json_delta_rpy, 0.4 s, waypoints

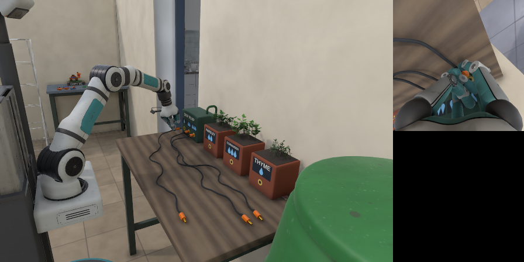R 640 382 848, 26 -1 -97, 97 -3 26, 22, tips 0 32 90, 10 -2 146, -8 -14 107, 2 -9 124, -10 -2 146. Base. Camera 95 -908 1338, 45 83 -34, 88 -47 2

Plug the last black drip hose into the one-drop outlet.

{"arm": {"position": {"x": 5.9, "y": -5.6, "z": -0.4}, "rotation": {"roll": 0.0, "pitch": -0.2, "yaw": 0.1}, "grip": 0.19, "thumb": {"thumb_x": 0.0, "thumb_y": -3.5, "thumb_z": 9.9}, "index": {"index_x": -11.6, "index_y": 0.8, "index_z": -6.3}, "middle": {"middle_x": -5.0, "middle_y": -2.7, "middle_z": -14.1}, "ring": {"ring_x": 9.9, "ring_y": -7.0, "ring_z": -16.9}, "little": {"little_x": 10.4, "little_y": 0.9, "little_z": -5.6}}}
